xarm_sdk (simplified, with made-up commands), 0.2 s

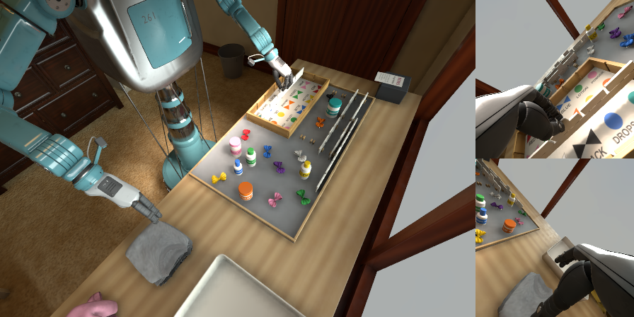R 418 -458 212, 0 0 -100, 99 17 0, 96, tips 15 -12 123, 21 106 124, 4 106 125. L 421 312 97, 7 7 -100, -100 -2 -8, 0, tips 16 -40 124, 22 -54 126, 5 -54 126. Base. Camera 807 -487 763, -39 44 -81, 81 59 -7
right.set_servo_cartesian([418.2, -458.1, 212.4, 179.7, 0.0, 99.6])
right.set_gripper_position(850)
right.move_thumb(15.0, -12.0, 123.1)
right.move_index(21.2, 105.6, 124.2)
right.move_middle(4.1, 106.3, 125.3)
left.set_servo_cartesian([421.3, 311.8, 97.0, -175.7, 3.8, -88.5])
left.set_gripper_position(0)
left.move_thumb(15.6, -39.5, 124.0)
left.move_index(21.8, -53.5, 125.6)
left.move_middle(4.9, -54.4, 125.6)
base.move(0.0, 0.0, 0.0)

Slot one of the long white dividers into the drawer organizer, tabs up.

right.set_servo_cartesian([418.4, -458.2, 212.6, 179.7, 0.0, 99.6])
left.set_servo_cartesian([420.8, 311.9, 87.7, -175.7, 3.8, -88.5])
left.set_gripper_position(3)
left.move_thumb(18.1, -58.5, 116.0)
left.move_index(20.0, -40.5, 119.6)
left.move_middle(4.9, -46.8, 121.9)
base.move(0.0, 0.1, 0.0)
